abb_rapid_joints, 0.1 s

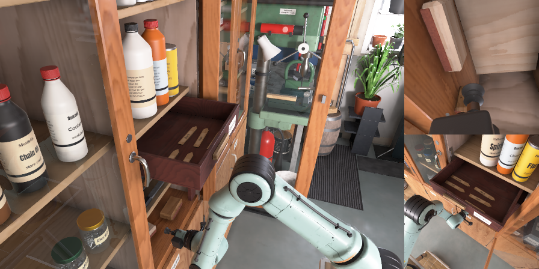R joints -2 50 3 117 16 -68 -97, 902 -121 1008, 97 -17 -17, 17 0 98, 40. Camera 523 510 1856, 30 -80 -52, -94 -35 0
MoveAbsJ [-2.4,49.6,3.0,117.2,15.8,-67.9,-97.5], vmax, fine, tool0;
g_MoveTo 40.0;

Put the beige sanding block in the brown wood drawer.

MoveAbsJ [-2.6,50.1,2.9,116.9,15.7,-68.4,-97.6], vmax, fine, tool0;
